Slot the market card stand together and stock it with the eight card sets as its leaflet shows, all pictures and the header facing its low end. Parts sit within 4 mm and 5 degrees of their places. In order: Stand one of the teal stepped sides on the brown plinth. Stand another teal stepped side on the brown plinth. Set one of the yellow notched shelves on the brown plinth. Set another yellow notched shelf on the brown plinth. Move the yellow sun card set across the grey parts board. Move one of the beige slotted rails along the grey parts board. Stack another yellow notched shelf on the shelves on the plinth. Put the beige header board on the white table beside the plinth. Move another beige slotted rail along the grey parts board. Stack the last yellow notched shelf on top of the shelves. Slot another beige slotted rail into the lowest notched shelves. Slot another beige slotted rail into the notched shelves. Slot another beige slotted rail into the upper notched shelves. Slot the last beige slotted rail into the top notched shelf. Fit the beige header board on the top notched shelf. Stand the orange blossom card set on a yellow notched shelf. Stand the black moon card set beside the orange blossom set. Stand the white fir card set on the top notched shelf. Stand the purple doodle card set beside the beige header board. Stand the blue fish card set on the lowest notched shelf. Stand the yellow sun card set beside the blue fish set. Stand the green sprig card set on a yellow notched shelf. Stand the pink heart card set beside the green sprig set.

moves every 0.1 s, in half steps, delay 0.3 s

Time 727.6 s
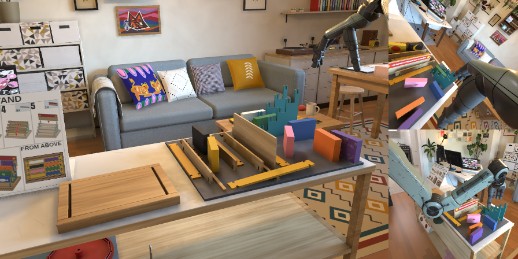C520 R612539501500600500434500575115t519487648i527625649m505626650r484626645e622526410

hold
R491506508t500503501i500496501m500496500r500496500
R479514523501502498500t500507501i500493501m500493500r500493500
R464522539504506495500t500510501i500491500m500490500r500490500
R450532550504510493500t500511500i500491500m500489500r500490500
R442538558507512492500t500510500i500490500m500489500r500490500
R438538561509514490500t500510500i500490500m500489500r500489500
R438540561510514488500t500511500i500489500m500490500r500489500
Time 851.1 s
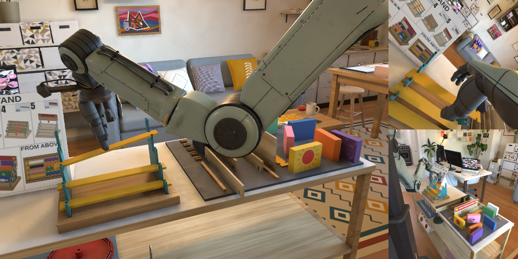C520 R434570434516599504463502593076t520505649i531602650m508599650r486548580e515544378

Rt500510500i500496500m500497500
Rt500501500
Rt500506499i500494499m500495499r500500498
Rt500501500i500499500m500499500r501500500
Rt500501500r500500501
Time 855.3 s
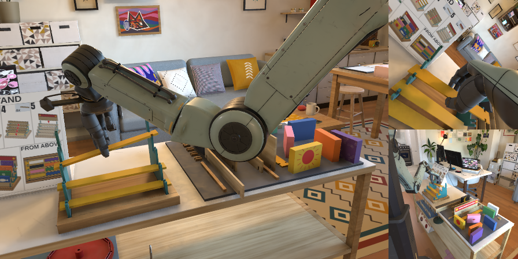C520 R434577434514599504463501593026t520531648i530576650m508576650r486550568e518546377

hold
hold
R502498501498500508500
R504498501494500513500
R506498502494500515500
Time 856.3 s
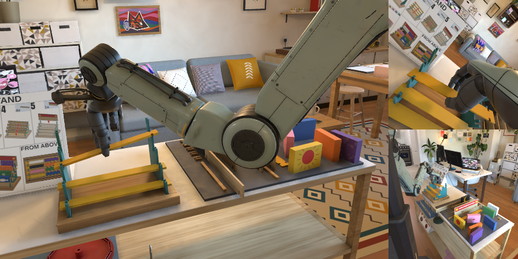C520 R434577434501600500463500593026t520531648i530576650m508576650r486552568e524550377

R502496501
R502494501497500503500
R502494501
R504494501499500504500
hold
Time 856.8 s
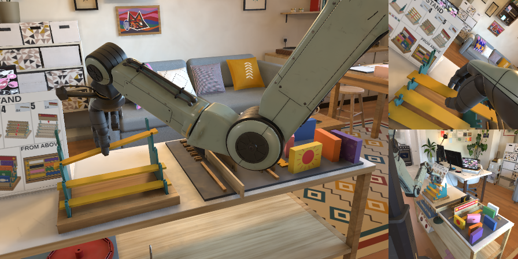C520 R434576434497600499464499593026t519530649i531576650m508576650r486552568e525550377

R500496500
hold
hold
hold
hold
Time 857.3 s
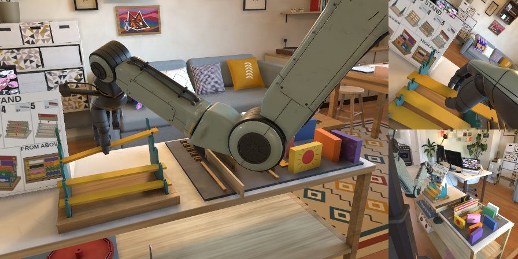C520 R434575434494600498464500593026t519530649i531576650m508576650r486552568e526551378

R501502498
R500504500501500498500
R500504500
R498504499501500498500
R500504500t500513497i499495498m500495498
R500504500501498498500
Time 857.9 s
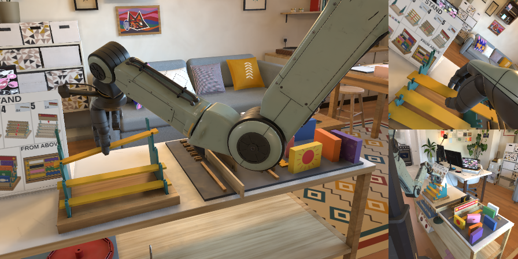C520 R434576434495600498464500593026t519530649i531576650m508576650r486552568e526551378

R500504500501498496500
R498502499
R497500497
hold
hold
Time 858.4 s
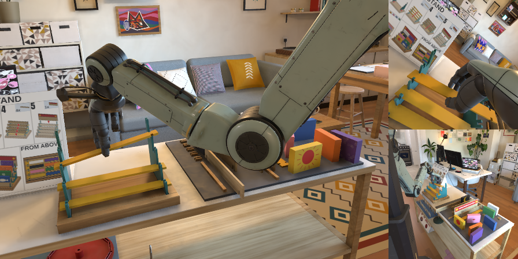C520 R434577434498600499463500593026t519531649i531576650m508576650r486552568e525550377

R496500499505500491500
R496500499508500479500
R497500497509500476500
R497502497509500478500t501510498i499496499m500496499
R498500499506500487500t500503500i500498500m500498500
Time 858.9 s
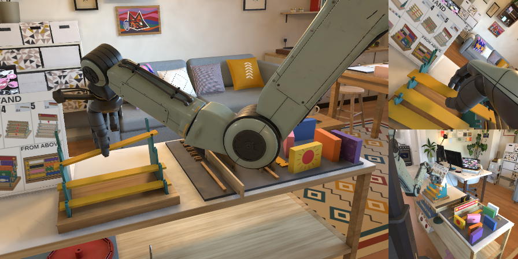C520 R434577434505600502463500593026t519531649i531576650m508576650r486552568e521548377

R500500500t500499500i500501500m500500499
Rm500500499
Rt500499500i500501500m500501500
Rt500499500i500501500m500501500
Rt500497500i500503500m500503500
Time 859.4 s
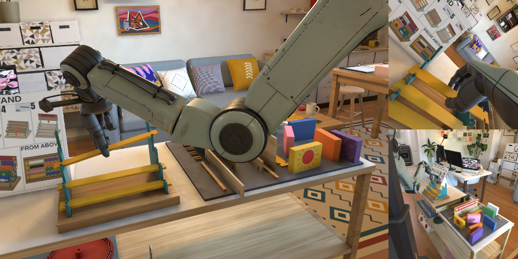C520 R434577434516599506463500593029t519529649i531577650m509577650r486552568e517546377

Rt500494500i500507500m500508500r500498503
Rt501496500i500508500m500508500r500497507
Rt501499500r500497508
Rr500499507
Rr500499505
R498500499t500501500
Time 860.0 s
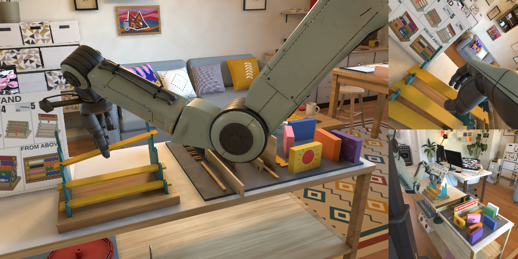C520 R434577434516599506463500593042t519524649i531586650m509586650r487549574e517546377

R491498495r500500502
R481498493
R470500489
R461504484
R456506481
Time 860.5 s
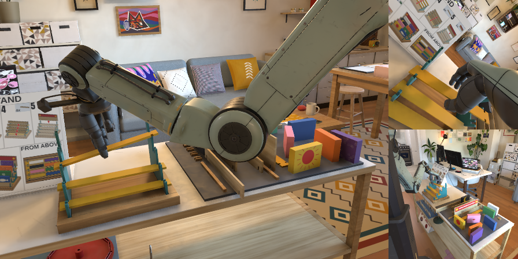C520 R432577433515599506463500593042t520525649i531586650m509586650r487548579e516545377

R454508480
R459508484500498500500
R468506487
R483502493
hold
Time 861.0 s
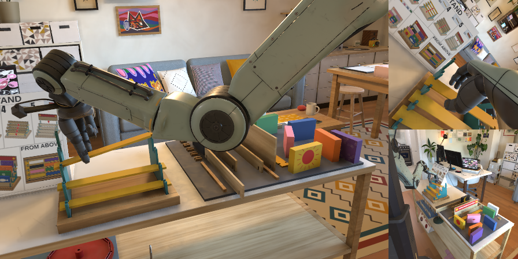C520 R420579429516598506463500593042t520526649i531586650m509586650r487549580e507538376

hold
hold
hold
R500506500
R500508500t500503500i500499500m499498500
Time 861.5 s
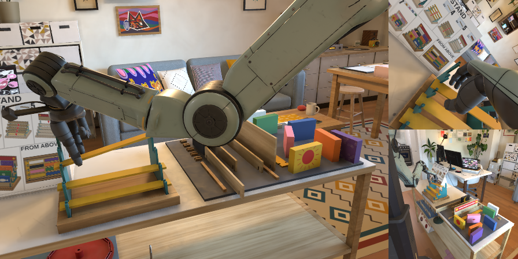C520 R418579428516598507463500593042t520526649i531586650m509586650r487549580e506537375

R500506500t500506500i500496500m499495500
Rt500506500m500495500
Rt500505500i500496500m500495500
Rt500500499i500496500m500495500
Ri500496500m500495500
